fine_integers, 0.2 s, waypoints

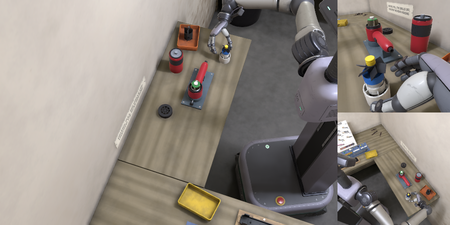R 323 -375 47, -22 74 -63, 96 28 0, 60, tips 13 3 105, 18 76 106, 4 76 105, -10 76 102. Camera 627 664 1480, -3 -47 -88, -99 11 -3
32270,-37506,4741,-14019,-18815,-6698,6013,1299,340,10499,1766,7581,10558,354,7646,10542,-1045,7639,10217

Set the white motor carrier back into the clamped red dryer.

31623,-35399,2985,-14003,-18831,-6690,5245,1299,1140,10499,1766,7381,10558,347,7627,10538,-1053,7631,10212
